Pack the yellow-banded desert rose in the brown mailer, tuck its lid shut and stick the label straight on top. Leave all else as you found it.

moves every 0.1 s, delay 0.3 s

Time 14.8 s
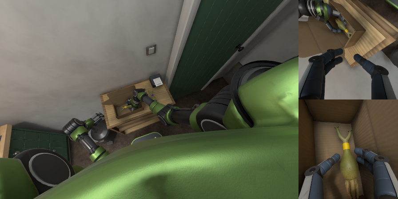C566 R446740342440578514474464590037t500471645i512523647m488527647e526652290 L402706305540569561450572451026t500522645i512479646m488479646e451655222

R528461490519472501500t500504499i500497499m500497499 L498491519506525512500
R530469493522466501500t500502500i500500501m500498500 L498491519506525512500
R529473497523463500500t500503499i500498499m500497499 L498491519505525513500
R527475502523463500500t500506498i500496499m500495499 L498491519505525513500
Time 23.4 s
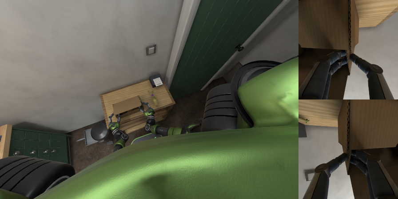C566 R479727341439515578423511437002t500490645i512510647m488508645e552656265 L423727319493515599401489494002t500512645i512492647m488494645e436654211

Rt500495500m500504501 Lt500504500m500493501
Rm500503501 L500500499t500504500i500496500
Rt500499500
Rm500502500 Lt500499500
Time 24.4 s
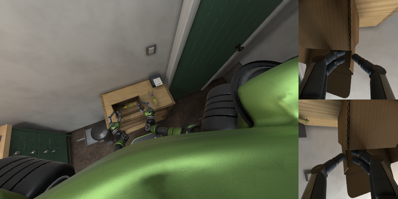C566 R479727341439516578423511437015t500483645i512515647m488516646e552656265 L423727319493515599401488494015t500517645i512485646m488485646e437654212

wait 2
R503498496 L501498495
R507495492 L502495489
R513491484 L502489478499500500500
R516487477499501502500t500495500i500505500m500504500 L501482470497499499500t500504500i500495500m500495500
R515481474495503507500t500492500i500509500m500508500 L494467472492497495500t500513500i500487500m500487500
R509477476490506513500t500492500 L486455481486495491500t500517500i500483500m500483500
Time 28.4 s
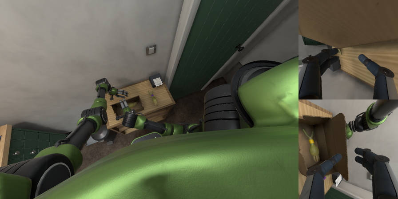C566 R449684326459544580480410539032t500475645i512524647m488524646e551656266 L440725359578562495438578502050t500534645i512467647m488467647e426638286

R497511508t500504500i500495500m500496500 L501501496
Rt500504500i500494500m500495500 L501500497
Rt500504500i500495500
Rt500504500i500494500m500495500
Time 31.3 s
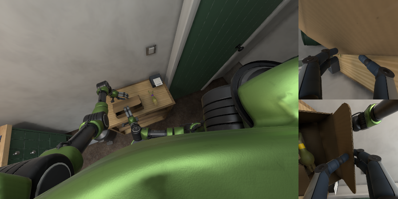C566 R452704321455491589504400492000t500494642i512510646m488509646e554656268 L441727355578562496438578502051t500535645i512467647m488467647e427642282

R497524506510499506500
R496520508504500502500t500510495i500484493m500482491
R496516510498500499500t500504498i500495498m500494498
R497512509493501496500t500500499i500502500m500501500 Lt500498500
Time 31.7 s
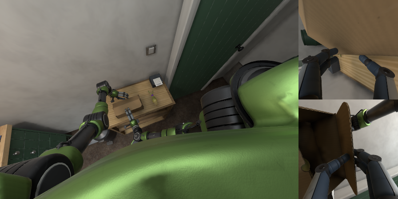C566 R452712320457465583516406469000t500495642i512509646m488509647e540656268 L441727356578562496438578502051t500535645i512467647m488467647e427642282

R498508506487501493500t500500499i500504500m500502500
R500505502482501491500t500499499i500504500m500503500 Lt500498500
R501503501477500488500t500497499i500504500m500502499
R501502500474500487500t500484502i500512500m500512499
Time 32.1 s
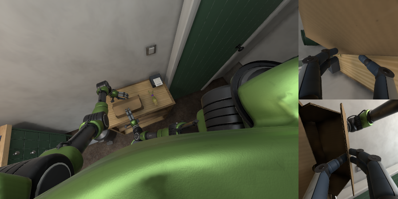C566 R451717322456467584515406471001t500493643i512510646m488511647e538656268 L442727355578562496438578502051t500535645i512467647m488467647e428642281

R500501500472500486500t500480503i500518500m500517499 Lt500498500
R500500500471500485500t500482503i500519499m500517498
R500501500470500485500i500515499m500513498 L501500497500501500500
R500503499469500484500t500495501 L501500497501502500500
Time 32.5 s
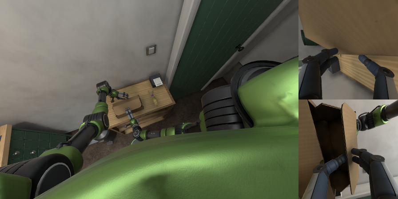C566 R451719323454494589502400494018t500485643i512520646m488521647e549656267 L442727355578562496438578502050t500534646i512467647m488467647e428642281

R499504499469500485500i500503500m500502500 L501500496502502500500t500498500
R499505500470499485500i500499501m500498501 L501500496502502500500t500498500
R498507500473499487500t500499500i500497501m500494501 L501500495504504500500
R498509500477499489500i500493501m500492501 L501500495506506500500
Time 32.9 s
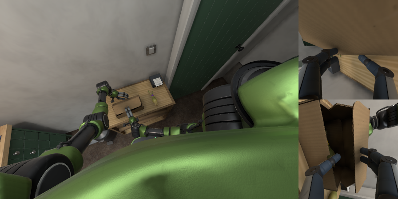C566 R451721323457530585486405526049t500471645i512538645m488538645e552656266 L441727355578562495438578503050t500534646i512467646m488467647e428642281

R499513498482499491500i500493500m500491501 L501500493510509500500
R501516496487500494500i500494500m500490501 L500500492513512500500
R502518495m500492501 L500501491515513500500
R502519494m500494501 L500501491515513500500
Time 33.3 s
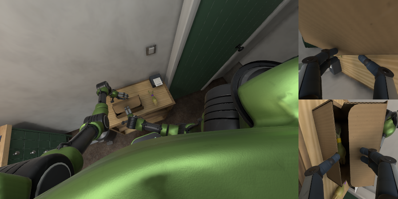C566 R451724322462556574475417549048t500470645i512535646m488537645e548656267 L441727355578563495438578509050t500534646i512467646m488467647e428643279

R502518494 L500502491515512501500
R502516493m500499501 L500502492515511502500
R502512494m500501501 L501503492515510503500t500499500
R502507495m500502501 L501503492514509504500
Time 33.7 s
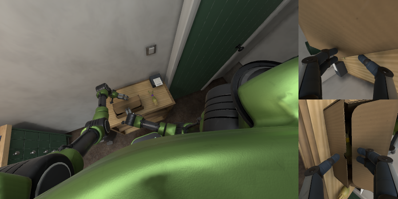C566 R452730320465565568470424558040t500470645i512529646m488526646e545656267 L441727353577563495441575531050t500533646i512466646m488467647e429647272

R502503495i500500501m500504501 L501504492514508506500t500500499i500502500
R502500495m500505501 L501505492514507507500t500501500
R503498491i500501501m500506501 L502505492515506508500i500503500
R505496487m500506501 L502506492515506508500i500504500
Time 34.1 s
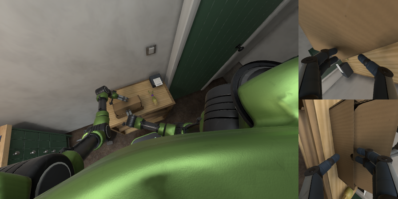C566 R453734319465565567470424558039t500470645i512528646m488524646e545656267 L441727351575566497443566548049t500533646i512465646m488467647e431650265

R509493478m500505500 L502506492516505509500t500501500i500505500
R512490471m500501499 L502506493516504509500i500506500
R514487466 L502506493515503509500i500507500
R514486466 L502506494514502509500i500507500
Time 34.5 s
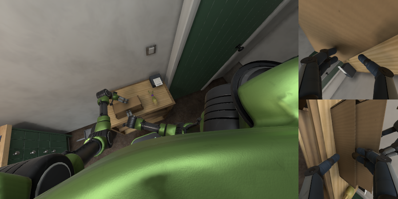C566 R454734316465565567470424558042t500470645i512529647m488529647e548656267 L441728350569572503442553562051t500534646i512464647m488467647e434653256

R512486470m500499500 L501506495511502507500i500507500
R510488476 L500507496508501505500i500507499
R507491483 L499505498505501503500
R505494489 L499505498
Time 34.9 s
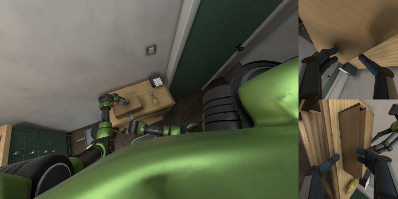C566 R458730306465565567470424558042t500470645i512529647m488529646e555656267 L442730349562577513440537571051t500534645i512466647m488467647e436655248

Li500506499
R501498497 L500503498i500507499
L500503498
Li500508499
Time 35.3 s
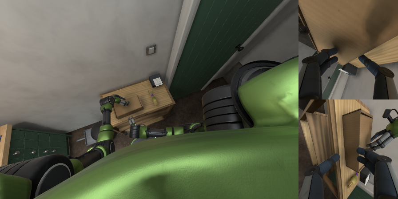C566 R460727300465565567470424558041t500470645i512529647m488529647e557655267 L442731349560578517439532573051t500534645i512466647m488467647e436655247

hold
Li500508499
R502500503t500505500i500494499m500495500 L500501498
R507499508 L500499498i500509499
R516498518500499501500t500505500m500495500 L500494498
R527497530500499502500t500505500i500495500m500495500 L500487499
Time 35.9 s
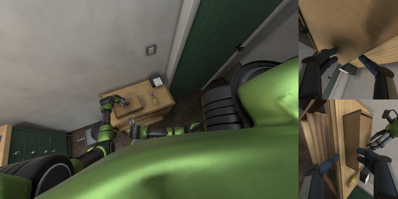C566 R460727300465565567470424558041t500470645i512529647m488529647e558655267 L442731349561578517439532573051t500534645i512466647m488467647e436655247

R537497541t500502500i500499500m500498500 L499481499501500501500
R543497548500500503500t500510497i500493498m500493498 L497476500502500502500i500496501
R545497551501500503500t500503499i500498499m500498499 L490475500504500503500i500494501
R546497552502501503500t500509497i500493498m500493498 L481475502507499505500i500494501
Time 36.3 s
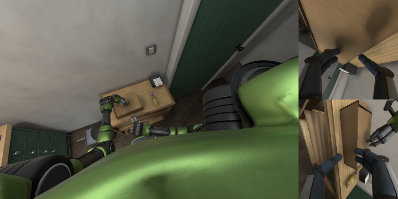C566 R468726308464565566471424559028t500477645i512522646m488522647e564654264 L442728349560578517439531573047t500534645i512474646m488467647e437655245

R545497552503501503500t500499501i500501501m500500501 L473478502509499507500i500496500
R545498552504502503500t500504499i500497500m500496500 L468482501510498509500
R544498553505502503500t500495502i500503501m500503501 L466486498510498510500
R545499553505502503500i500502501m500502501 L465489497510498510500
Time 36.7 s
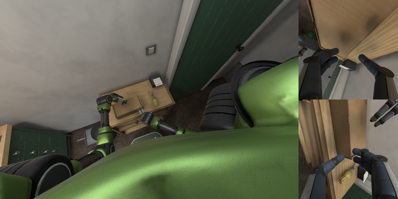C566 R482725325462564567474423558016t500484643i512517645m488517645e568652252 L436720350556580522437523574050t500534645i512468647m488467647e437656242

R545500553506503503500 L469491496509498509500
R544501554507503503500 L476494496507498507500
R544503554509504503500 L485496498505498505500
R544504555509504502500
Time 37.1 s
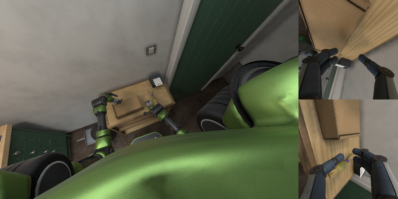C566 R496725343460559570477420555022t500480645i512519646m488519646e560652244 L425717349547582532434508575050t500534645i512467647m488467647e438656237

R544506554510504502500
R543508554510505501500
R543510552510505501500 L500499499
R542512551510505501500
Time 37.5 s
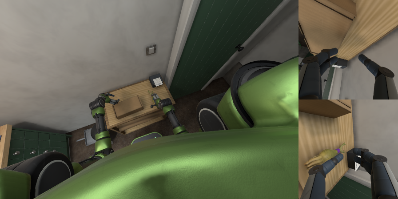C566 R510726361461551577482414548023t500479645i512520646m488520647e550654247 L421716349543583536433502574050t500534645i512467647m488467647e439656236

R537511544509505501500
R528509533507504500500
R518505521505503500500
hold
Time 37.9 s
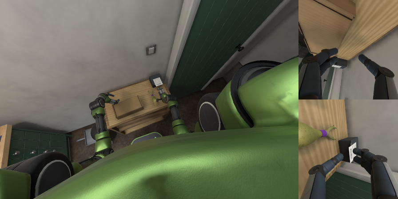C566 R524729377464541584486409538023t500479645i512520646m488520647e545656258 L421716349543583536433502574050t500534645i512467647m488467647e439656235

hold
hold
hold
hold
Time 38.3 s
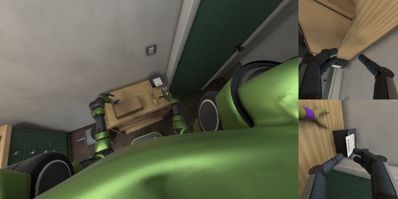C566 R528731383466537586487407535023t500479645i512520646m488520647e544656263 L421716349543583536433502574050t500534645i512467647m488467647e439656235

hold
R498503504
R496506509
R492510517
R489512524
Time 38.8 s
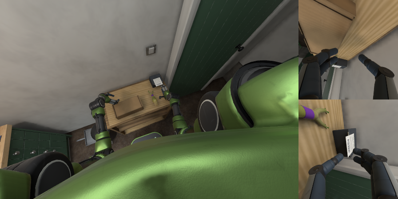C566 R528731383466537587487407535023t500479645i512520646m488520647e544656263 L421716349543583536433502574050t500534645i512467647m488467647e439656235

R488511527
R489508526t500503500i500496500m500496500
R492505520t500504500m500495500
R494503513t500504500i500496500m500496500
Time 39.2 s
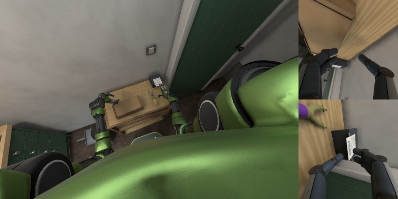C566 R525735390466537587487407535023t500479645i512520646m488520647e544656272 L421716349543583536433502574050t500534645i512467647m488467647e439656235

R497501507t500505499i500496499m500496499
Rt500501500i500499500m500499500
Rt500504499i500496499m500495499
Rt500502501i500497501m500497501
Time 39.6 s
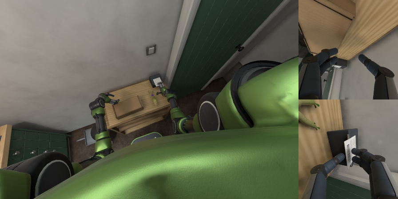C566 R523736395466537587487407535015t500484645i512515646m488515647e544656278 L421716349543583536433502574050t500534645i512467647m488467647e439656235

Rt500503501i500496501m500496501
Rt500503501i500496501m500496501
R500499499t500505500i500495500m500494500
Rt500505500i500494500m500493500
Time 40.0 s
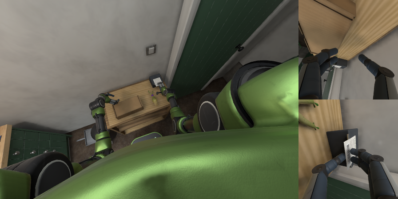C566 R523736396466537587487407535008t500487645i512512647m488512647e544656279 L421716349543583536433502574050t500534645i512467647m488467647e439656235

Rt500505500i500494500
Rt500504498i500497498m500495498
Rt500513493i500490495m500488494
Rt500521487i500484490m500482489
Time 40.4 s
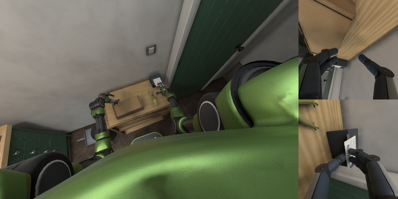C566 R523736396466537587487407535000t500490646i512508648m488508648e544656279 L421716349543583536433502574050t500534645i512467647m488467647e439656235

Rt500523486i500481490m500480488
Rm500479489
hold
Rt500520489
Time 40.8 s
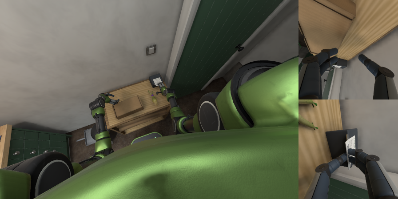C566 R523736396467537587487407534000t500493644i512506646m488506646e544656279 L421716349543583536433502574050t500534645i512467647m488467647e439656235

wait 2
R501499496
R502495494
R503488490
R505481485
R507469481
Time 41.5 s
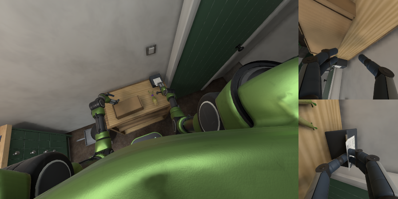C566 R523735396466537587487407534000t500494644i512506646m488506646e544656279 L421716349543583536433502574050t500534645i512467647m488467647e439656235

R507461479
R502457475
R493457471
R475466469
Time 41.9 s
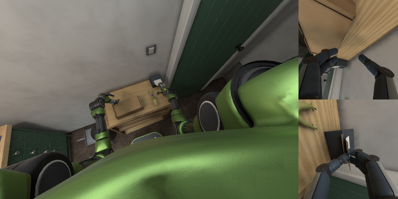C566 R525727391467537586487407535000t500495643i512506646m488506646e544656269 L421716349543583536433502574050t500534645i512467647m488467647e439656235

R459476468
R447486468
R442490468t500518490i500481490m500480489
R441493467
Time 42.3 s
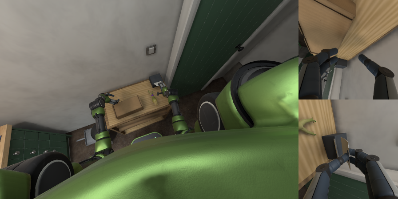C566 R519716382467538586486407535000t500495643i512506646m488506646e546656257 L421716349543583536433502574050t500534645i512467647m488467647e439656235

R441494467
R441495466
R442496464
R443498462
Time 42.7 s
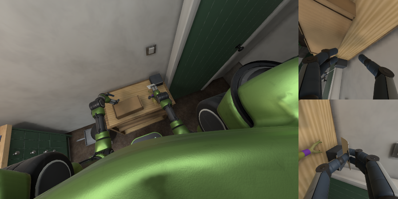C566 R500713372467538587486407535000t500495643i512506646m488506646e551655253 L421716349543583536433502574050t500534645i512467647m488467647e439656236

R445500460
R446501459500498501500
R447503457
R448504457501498501500
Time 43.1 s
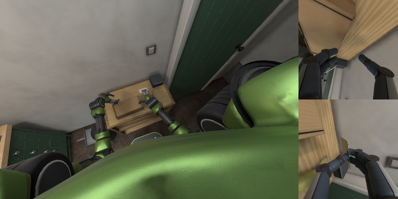C566 R481712360467537587486407535000t500495643i512506646m488506646e555655257 L421716349543583536433502574050t500534645i512467647m488467647e439656235

R449505456
R450504457
R453504459500498500500
R462503466
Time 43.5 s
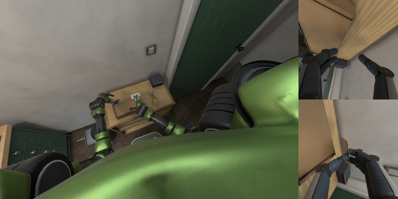C566 R463713347466536587487407534000t500495643i512506646m488506646e553656263 L421716349543583536433502574050t500534645i512467647m488467647e439656235

R473502475
R485501486
hold
hold
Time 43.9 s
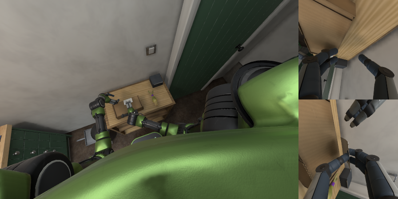C566 R450715335464536586486407533000t500495643i512506646m488506646e547656267 L421716349543583536433502574050t500534645i512467647m488467647e439656235

hold
hold
R501504499 L503501500
R501509499498499499500 L506502501
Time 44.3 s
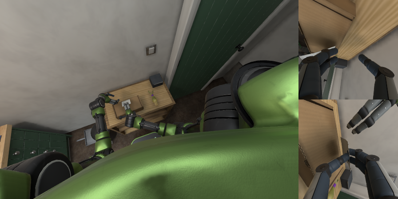C566 R448715334464536586486407533000t500495643i512506646m488506646e546656268 L421716349543583536433502574050t500534645i512467647m488467647e439656235

R501516499494499498500 L512505503
R502520500490499496500t500517491i500480489m500479489 L516507504500499500500
R502519499485499494500 L520509505
R502515498482499492500 L522510506500498500500
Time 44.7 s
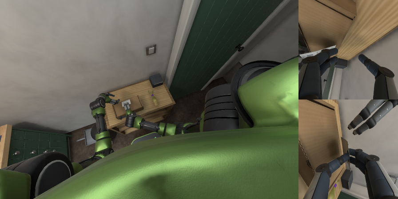C566 R448717334464538585485408535000t500495643i512506646m488506646e545656268 L423716350543583537433502574050t500534645i512467647m488467647e439656236

R502510497479500491500 L523511505
R501507496478500491500 L522513504500498500500
R501506496478500491500 L519512503
R501506497480500491500 L516512501
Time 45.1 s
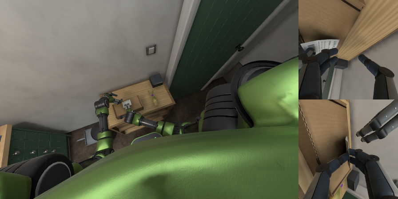C566 R449723333467556576478417551000t500495643i512506646m488505647e541656269 L429720352542583537432502573050t500534645i512467647m488467647e439656236

R501505498484500492500 L514511500
R501503498488500495500 L512512499
R501501498493500497500 L508512499
L505511499
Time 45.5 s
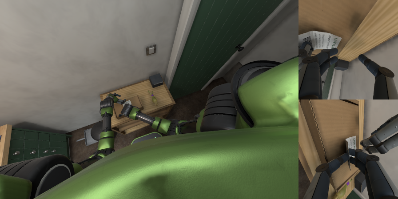C566 R449726332473574561471433568000t500495643i512506646m488505647e535656272 L435724352542583537431502572050t500534645i512467647m488467647e439656236

L502510499
Rt500513494i500485492m500484492 L501508499
Rt500504498i500495498m500494498
Rt500499500i500501500m500501500
